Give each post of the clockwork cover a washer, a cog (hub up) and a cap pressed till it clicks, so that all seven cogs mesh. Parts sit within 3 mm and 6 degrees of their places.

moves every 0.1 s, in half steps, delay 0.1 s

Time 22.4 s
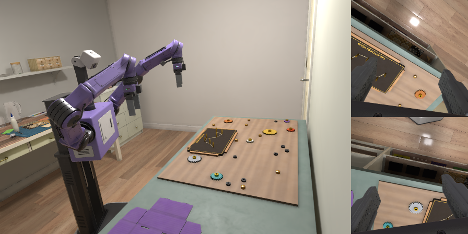C518 R445572506500600500507500600094e393551450 L501562592500600500507500600094e429545615

hold
B500500504
B500500514
B500500529
R500500504 L500500504 B500500543
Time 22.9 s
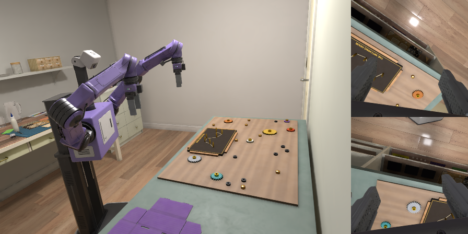C518 R447572508500600500504500600094e394551450 L500562596500600500504500600094e428545616

L501500506 B500500554
L498500506 B500500563
R500500502 B500500570
B500500574
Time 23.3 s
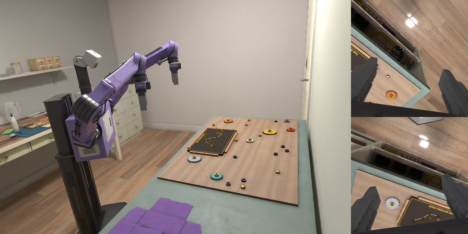C518 R455572524500600500487500599094e411551457 L492562620500600500487500599094e419545626

B500500575
R500498502 L500500502 B500500572
B500500567
B500500560
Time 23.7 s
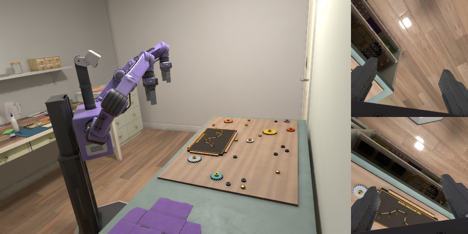C518 R461572547500600500466500594094e434550472 L477562649500600500466500594094e404545639

B500500551
B500500539
L502500496 B500500525
R500500496 B500500510
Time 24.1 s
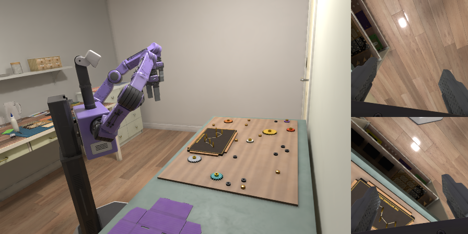C518 R463572562500600500453500588094e447550486 L463562665500600500453500588094e391545645

L502500495 B504500501
B512500499
R503502499 B523500499
L506504505 B532500500
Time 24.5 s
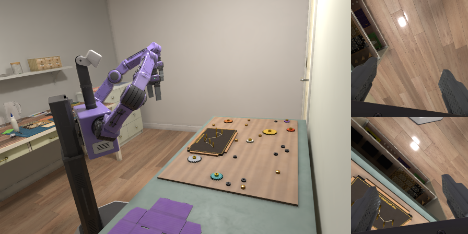C518 R465572564500600500452500588094e450550488 L465562666500600500452500588094e392545647

B541500500
B548500500
B555500500
B560500500
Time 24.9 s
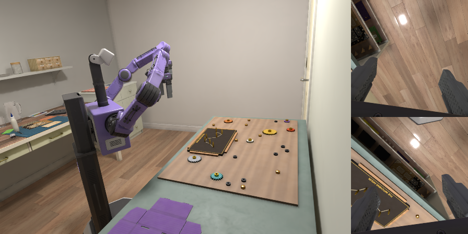C518 R482572573500600500452500588094e465551496 L482562676500600500452500588094e407545655

B565500500
B568500499
B569500499
B569500500
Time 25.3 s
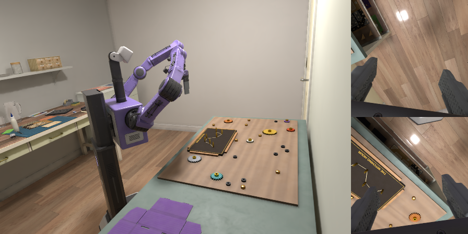C518 R507572586500600500452500588094e489551509 L507562689500600500452500588094e431545668

B567500500
B564500500
B560500500
B555500500
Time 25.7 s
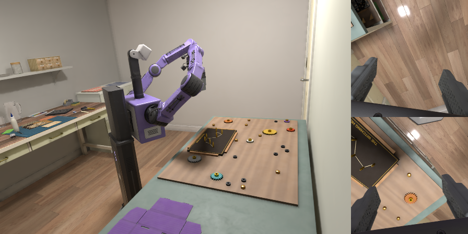C518 R532572600500600500452500588094e514551523 L532563703500600500452500588094e457545682

B549500500
B541500500
B532500500
B522500500
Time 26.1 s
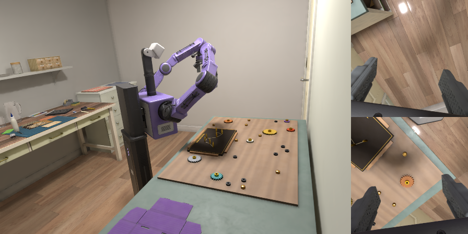C518 R550573610500600500452500588094e533550533 L550563713500600500452500588094e476545692

B513500500
B504500498
B500500491
B499500481
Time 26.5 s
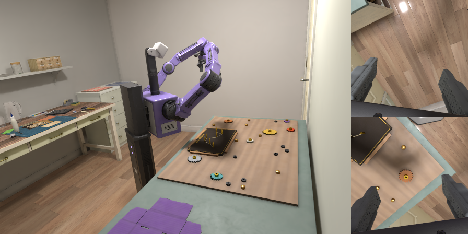C518 R554572612500600500452500588094e539550536 L555563715500600500453500588094e482545695

B500500469
L503502497 B500500458
R501500496 L503500497 B500500448
B500500440
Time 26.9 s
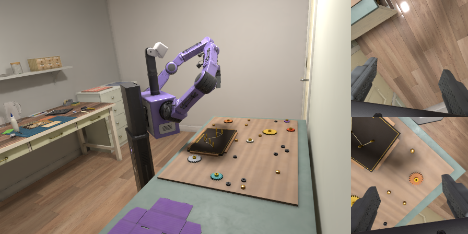C518 R553572601500600500462500592094e532550529 L564563703500600500462500592094e488545692

L499498496 B500500434
B500500428
B500500424
R500500498 B500500421
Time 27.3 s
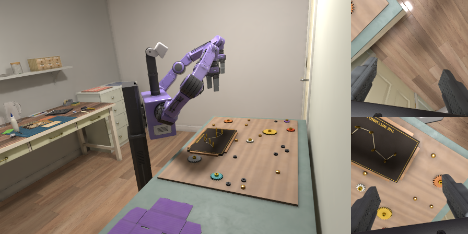C518 R548572579500600500481500598094e514551514 L580562677500600500482500598094e503545682

B500500421
B500500422
B500500424
B500500428
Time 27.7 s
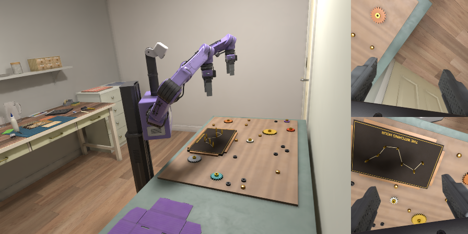C518 R537572556500600500505500600094e488551501 L591562644500600500505500600094e518545667

B500500435
B500500443
B500500451
R501500504 B500500460
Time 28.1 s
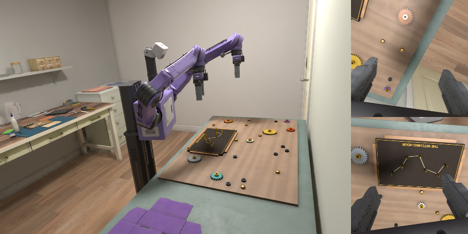C518 R525572540500600500523500597094e465551495 L594562616500600500524500597094e527545652

B500500471
L501500504 B500500483
R501500504 L502500506
hold
